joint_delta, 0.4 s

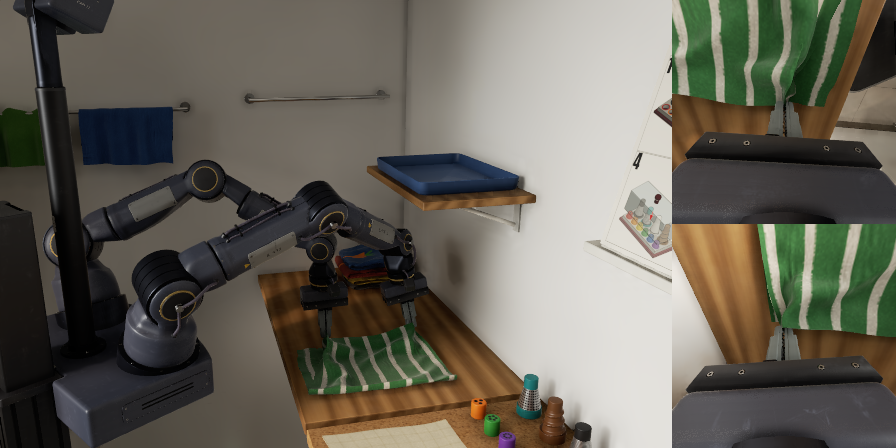R joints 12 64 8 53 -40 54 133, 677 -316 52, 17 -11 -98, -82 54 -21, 2. L joints -38 79 4 55 -23 59 -70, 493 -191 50, 2 -1 -100, -84 55 -2, 2. Torso joints 587. Base. Camera -508 -1202 729, 69 67 -27, 69 -72 -1

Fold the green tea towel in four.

R482502472535475440547498 L514509500491501508486499 B500500500
